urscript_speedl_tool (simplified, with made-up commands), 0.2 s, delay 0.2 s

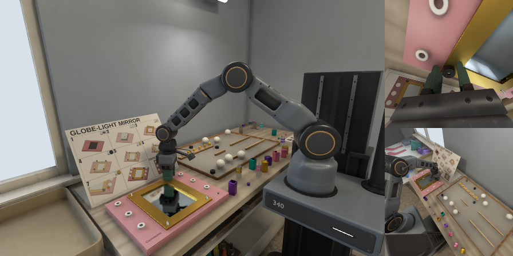R -110 405 773, -1 100 -1, -13 -1 -99, 33. Base. Camera 450, -1 25 97, 100 3 0

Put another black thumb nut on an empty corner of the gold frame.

speedl(in_tool([-0.001, 0.002, -0.152, 0.00, 0.01, -0.04]), a=5)
rq_move(147)
set_base([0.000, 0.000, 0.00])
